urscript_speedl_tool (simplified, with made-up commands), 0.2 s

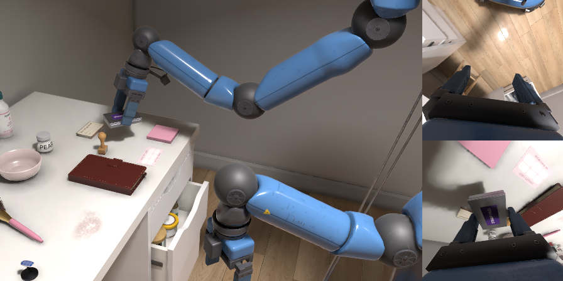R -215 615 1137, -30 94 -16, 49 0 -87, 66. L 70 683 625, 0 100 0, 48 0 -88, 94. Camera 700, 3 51 86, 100 -6 0

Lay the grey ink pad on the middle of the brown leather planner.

right: speedl(in_tool([-0.091, 0.100, -0.091, 0.23, -0.01, 0.63]), a=5)
right: rq_move(88)
left: speedl(in_tool([0.000, 0.000, 0.000, 0.00, 0.00, 0.00]), a=5)
left: rq_move(0)
